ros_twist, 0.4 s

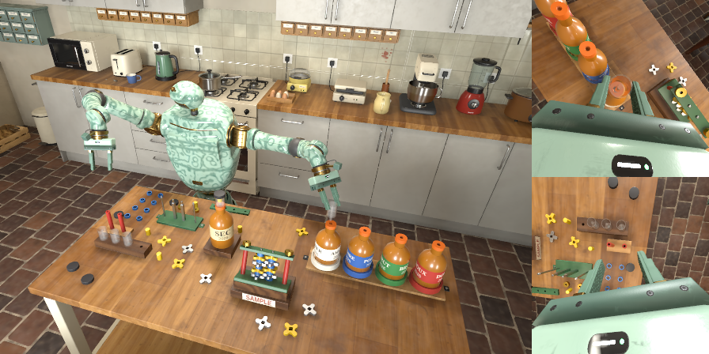R 578 -210 318, 37 10 -92, 31 -95 2, 58. L 518 743 297, 45 46 -77, 70 -71 -1, 37. Base. Camera 1613 782 1106, -81 -22 -54, -28 96 2

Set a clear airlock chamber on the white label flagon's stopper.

right_twist: {linear: {x: 0.000, y: 0.000, z: 0.000}, angular: {x: 0.00, y: 0.00, z: 0.00}}
right_gripper: {position: 0.058}
left_twist: {linear: {x: 0.007, y: 0.006, z: -0.042}, angular: {x: 0.00, y: 0.00, z: 0.00}}
left_gripper: {position: 0.000}
cmd_vel: {linear: {x: 0.000, y: 0.000}, angular: {z: 0.000}}
